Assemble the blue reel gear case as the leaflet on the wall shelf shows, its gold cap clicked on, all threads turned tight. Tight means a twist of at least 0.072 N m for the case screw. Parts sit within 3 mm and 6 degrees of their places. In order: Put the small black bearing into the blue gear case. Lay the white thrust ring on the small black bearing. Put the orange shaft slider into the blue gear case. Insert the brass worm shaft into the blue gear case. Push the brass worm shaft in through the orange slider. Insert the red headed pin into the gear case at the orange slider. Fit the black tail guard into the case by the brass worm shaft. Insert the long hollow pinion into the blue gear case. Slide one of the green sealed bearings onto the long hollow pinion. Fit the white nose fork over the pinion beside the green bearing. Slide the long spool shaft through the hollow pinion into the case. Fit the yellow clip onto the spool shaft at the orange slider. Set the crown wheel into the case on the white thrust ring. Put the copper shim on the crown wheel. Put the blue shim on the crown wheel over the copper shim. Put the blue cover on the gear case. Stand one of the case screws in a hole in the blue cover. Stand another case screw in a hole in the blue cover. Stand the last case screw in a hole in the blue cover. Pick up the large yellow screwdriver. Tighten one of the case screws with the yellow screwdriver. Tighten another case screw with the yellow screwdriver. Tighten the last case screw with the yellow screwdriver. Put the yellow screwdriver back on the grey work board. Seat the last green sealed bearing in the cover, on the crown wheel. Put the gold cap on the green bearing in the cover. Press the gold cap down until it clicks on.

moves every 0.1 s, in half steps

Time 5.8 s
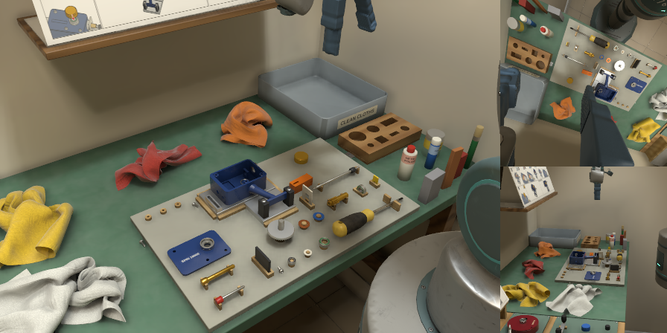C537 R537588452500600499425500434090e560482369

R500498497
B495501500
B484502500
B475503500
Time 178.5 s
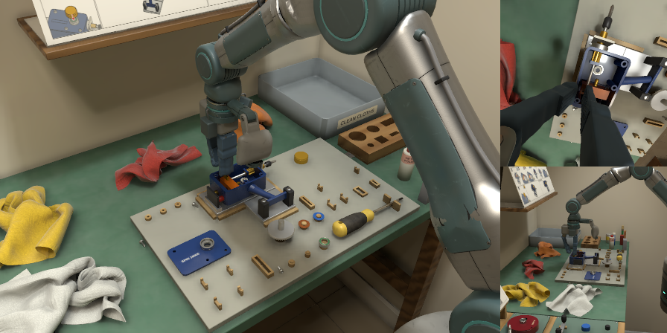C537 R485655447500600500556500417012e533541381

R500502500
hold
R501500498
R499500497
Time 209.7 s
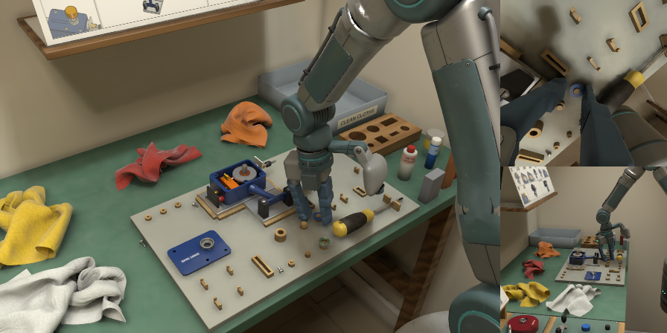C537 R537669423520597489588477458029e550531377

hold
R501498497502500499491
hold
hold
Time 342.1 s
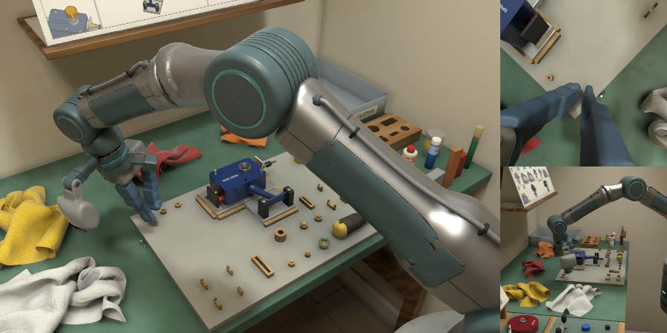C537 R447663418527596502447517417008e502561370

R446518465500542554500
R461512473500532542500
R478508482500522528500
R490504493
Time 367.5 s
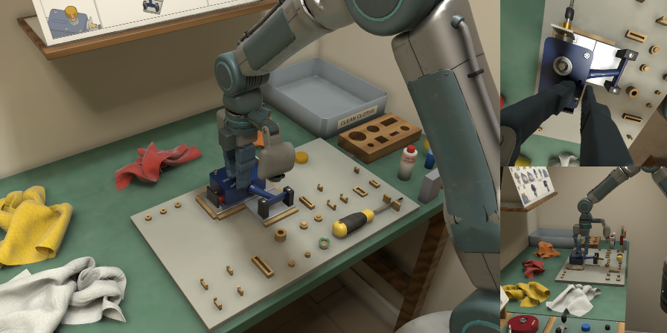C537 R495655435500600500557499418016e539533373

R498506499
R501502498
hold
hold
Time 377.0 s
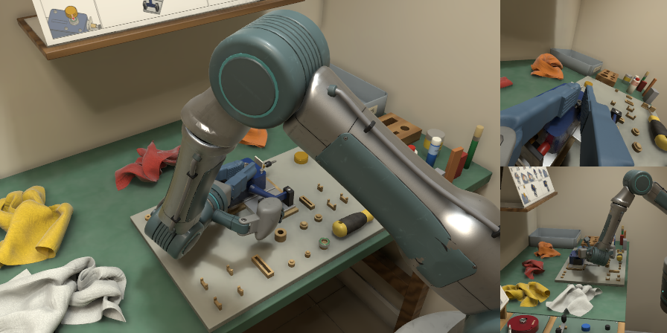C537 R499649443550515585586500449008e504554365

hold
hold
hold
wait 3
R503498498
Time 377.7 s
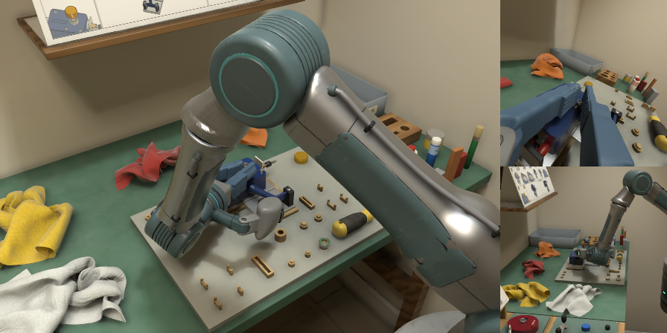C537 R499649443550515585586500449008e504554365

R503500498
R502502499
hold
R502498499
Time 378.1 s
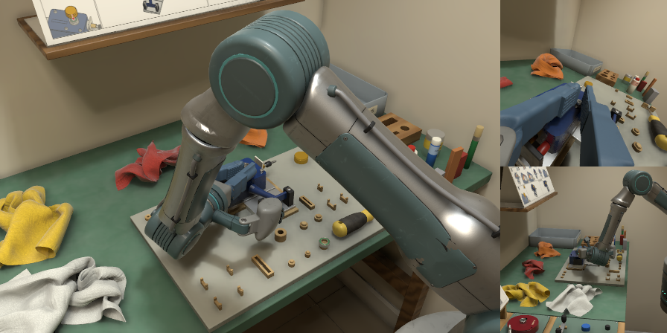C537 R499649443550515585586500449008e504555365

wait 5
R503498501
hold
R500498500
hold
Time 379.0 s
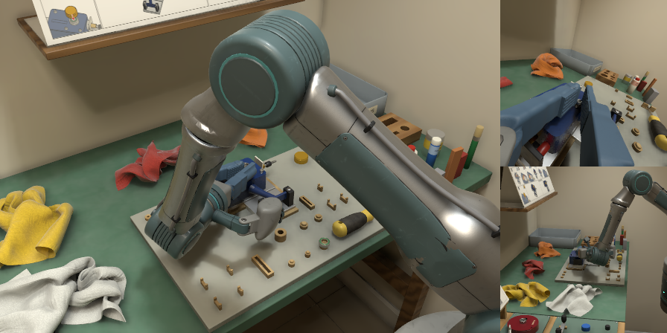C537 R499649443550515585586500449008e504555365

R501498497
R503498498
hold
R506498499
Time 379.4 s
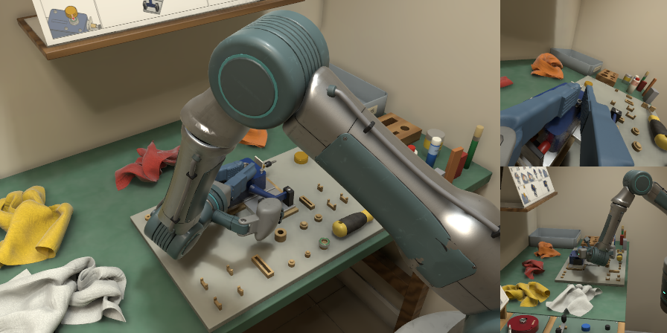C537 R499649442550515585586500449008e504555365

R505498501
hold
R501498502
R501498502
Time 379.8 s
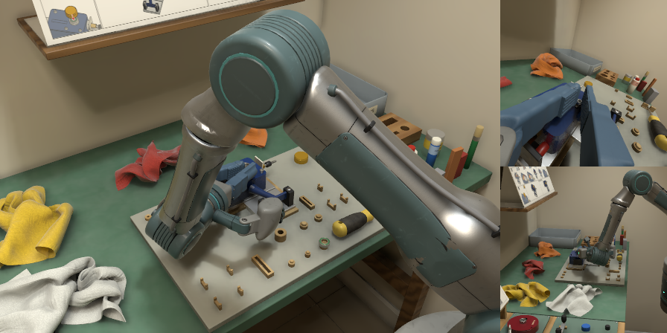C537 R499649443550515585586500449008e504554365

R500498500
R500498500
R499498498
R501498497
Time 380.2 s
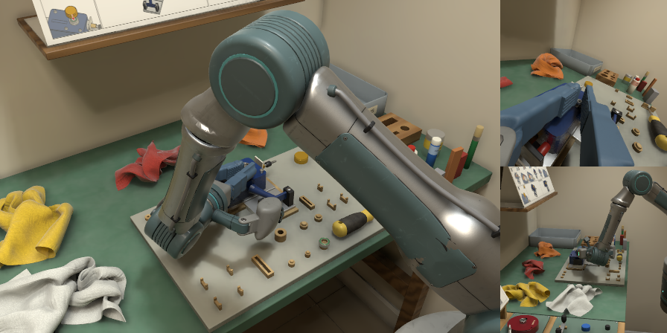C537 R499649443550515585586500449008e504555365

R503498498
hold
hold
R503498501
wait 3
R503500501
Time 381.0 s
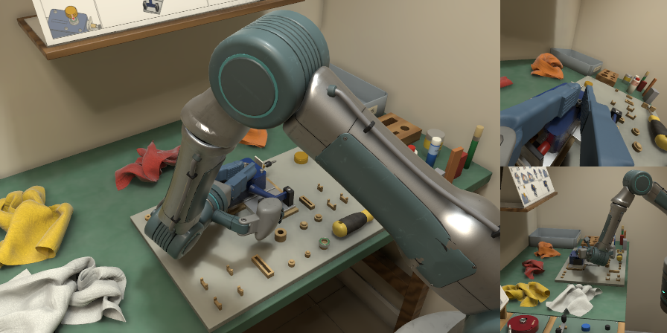C537 R499649443550515585586500449008e504555365

R503502501
hold
R503498501
hold
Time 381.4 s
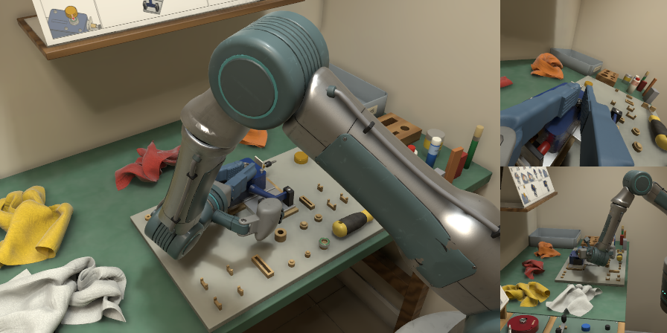C537 R499649443550515585586500449008e504555365

hold
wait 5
R502498499
R501498497
hold
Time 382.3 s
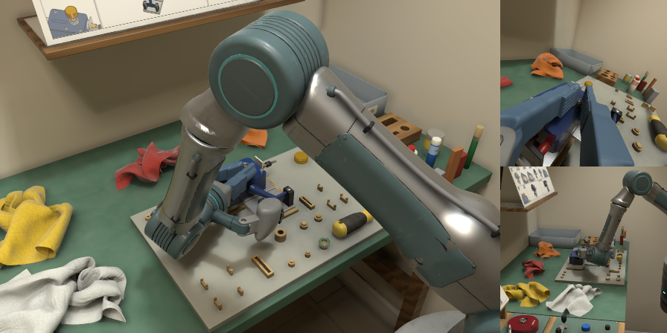C537 R499649443550515585586500449008e504555365

R502498496
R506498499
hold
R507498503
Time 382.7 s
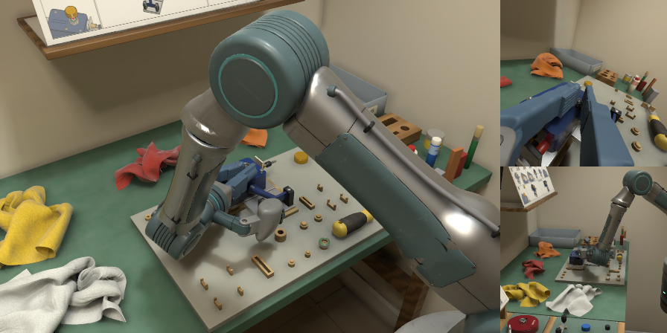C537 R499649442550515585586500449008e504555365

R505498504
R502498503
R499498503
R498498501
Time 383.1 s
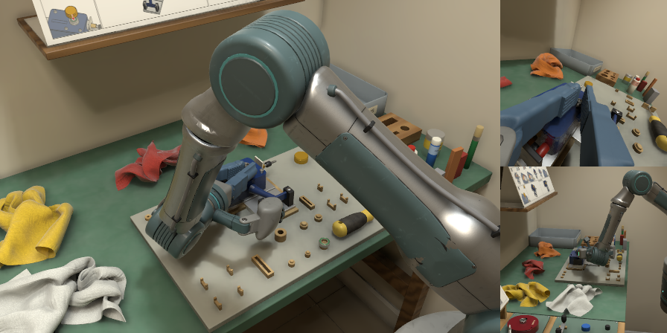C537 R499649443550515585586500449008e504555366

R496498498
R498498497
R501498495
R505498497
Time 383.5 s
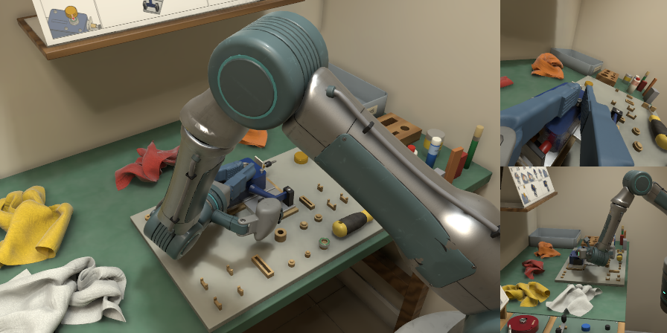C537 R499649442550515585586500449008e504555365

R506498499
R505498501
hold
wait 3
R502500499
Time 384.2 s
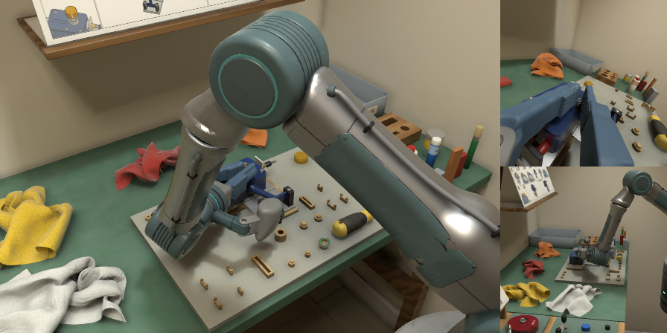C537 R499649443550515585586500449008e504555365

hold
R502502499499500498500
hold
R503498501500500500500
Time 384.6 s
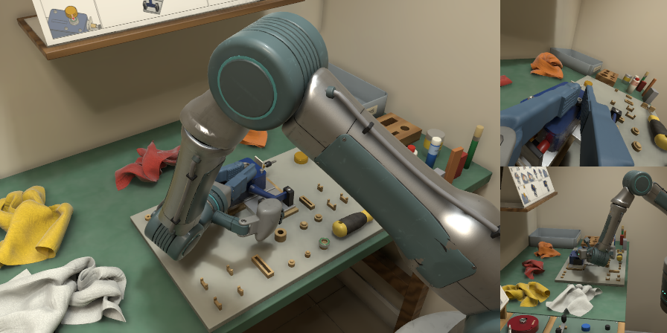C537 R499649442550515585586499449008e503555365

hold
hold
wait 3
R502496499
R502494499
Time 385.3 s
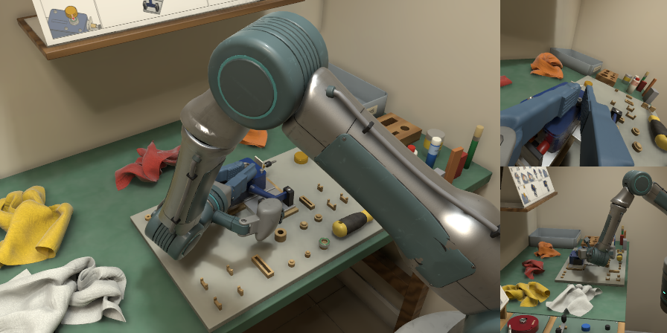C537 R499649443550515585586499449008e504555365

R502492499
R503490501
R503490501
hold
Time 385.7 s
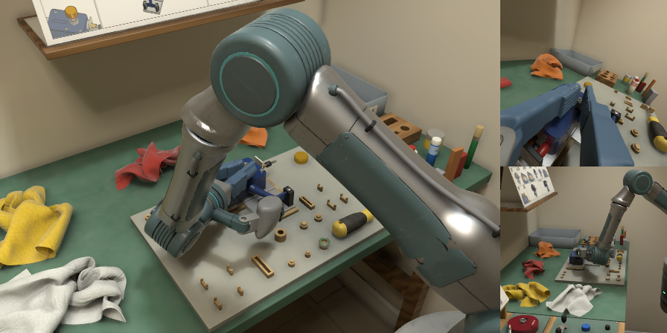C537 R499648443550515585586499449008e504554365

R502496499
hold
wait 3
R502494499
R502490499497500502500
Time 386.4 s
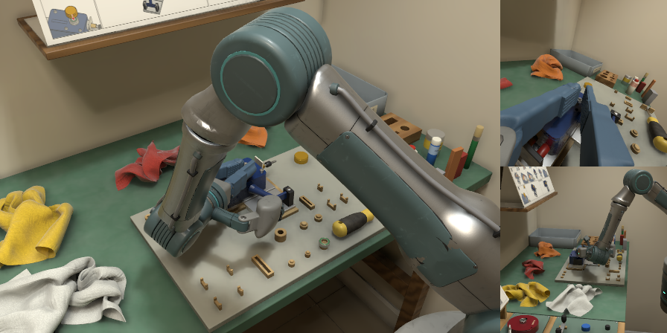C537 R499647443550515585586499449008e504554365

R503488498488504511500
R502492496478508522500
R500500493465512534500
R496510488454516542500
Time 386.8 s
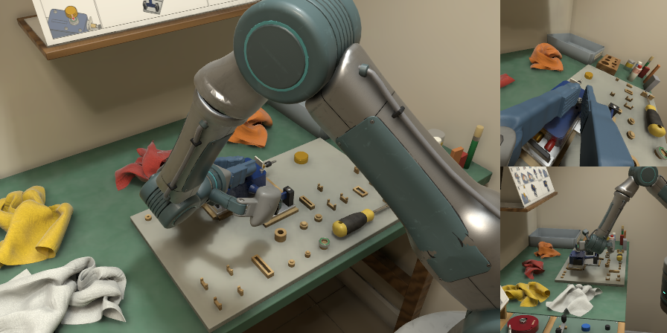C537 R499647442551534579583503444008e511545363

R495512486448518548500
R494512487449516548500
R492510486450516549500
R490508484447518549500
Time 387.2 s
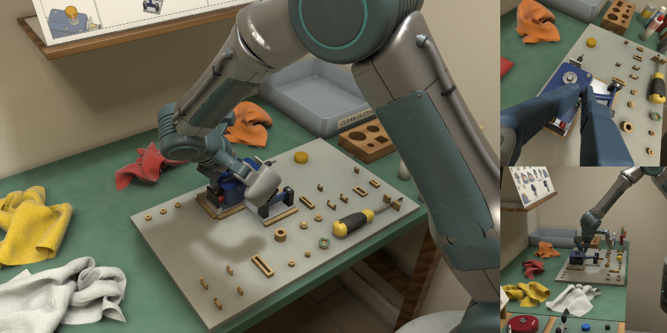C537 R497650438539578548572507431008e524535363

R490508485447518549500
R489508485450518549500
R490508484452516546500
R490508484455514543500
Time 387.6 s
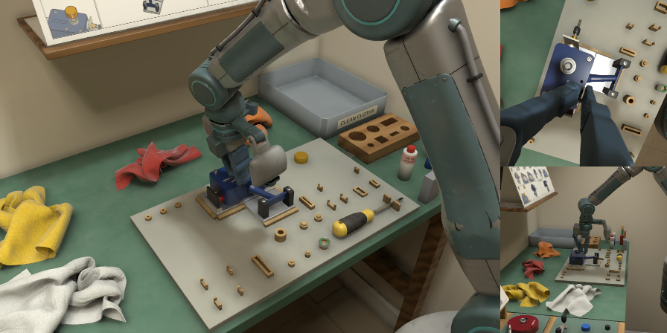C537 R494652436512598513561503421008e535531368

R491506488465510531500
R496506492479506519500
hold
R502502494496502502500
